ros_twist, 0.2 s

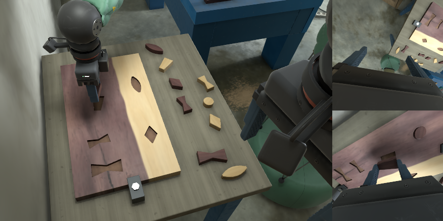R 950 -195 85, 0 -1 -100, -39 -92 1, 51. L 839 266 355, 0 0 -100, 0 -100 0, 110. Camera 1041 330 653, -32 -53 -79, -89 46 5

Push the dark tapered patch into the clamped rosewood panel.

right_twist: {linear: {x: 0.001, y: -0.004, z: -0.005}, angular: {x: 0.00, y: 0.00, z: 0.00}}
right_gripper: {position: 0.040}
left_twist: {linear: {x: 0.001, y: -0.002, z: 0.000}, angular: {x: 0.00, y: 0.00, z: 0.00}}
left_gripper: {position: 0.110}
